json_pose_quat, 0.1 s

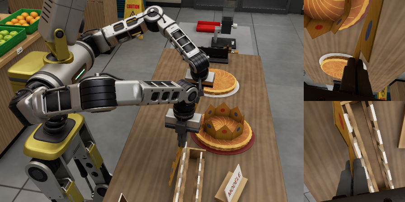R 499 -82 177, 0 0 -100, 100 -7 0, 1. L 523 258 187, 4 51 -86, -100 7 0, 1. Base. Camera 591 -869 892, -20 80 -57, 97 24 -1
{"right": {"position": [0.499, -0.082, 0.177], "rotation": [0.000, 0.733, 0.681, 0.003], "gripper": 0.001}, "left": {"position": [0.523, 0.258, 0.187], "rotation": [0.196, -0.658, 0.704, 0.182], "gripper": 0.001}, "base": [0.000, 0.000, 0.000]}

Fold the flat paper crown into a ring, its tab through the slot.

{"right": {"position": [0.496, -0.081, 0.177], "rotation": [0.000, 0.739, 0.674, 0.003], "gripper": 0.000}, "left": {"position": [0.524, 0.257, 0.187], "rotation": [0.196, -0.661, 0.701, 0.183], "gripper": 0.000}}
